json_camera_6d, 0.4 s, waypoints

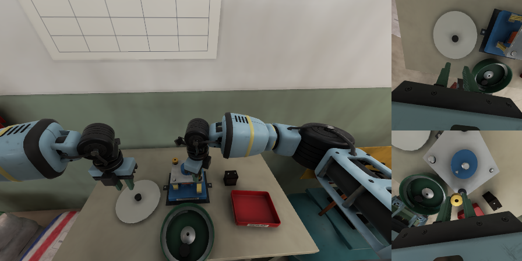R 7 174 510, 1 80 60, 41 -55 73, 25. L -243 191 450, 0 79 61, 100 -3 3, 30. Base. Camera 624, 0 -80 -60
{"right": {"position": [0.007, 0.174, 0.510], "rotation": [-0.913, -0.238, 0.331, 0.407, -0.554, 0.726], "gripper": 0.025}, "left": {"position": [-0.243, 0.191, 0.450], "rotation": [-0.043, -0.607, 0.794, 0.999, -0.025, 0.034], "gripper": 0.030}, "base": [0.000, 0.000, 0.000]}

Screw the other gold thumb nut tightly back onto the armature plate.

{"right": {"position": [0.004, 0.158, 0.526], "rotation": [-0.906, -0.250, 0.341, 0.423, -0.556, 0.716], "gripper": 0.000}, "left": {"position": [-0.244, 0.192, 0.450], "rotation": [-0.046, -0.604, 0.796, 0.999, -0.027, 0.038], "gripper": 0.030}, "base": [0.000, 0.000, 0.000]}
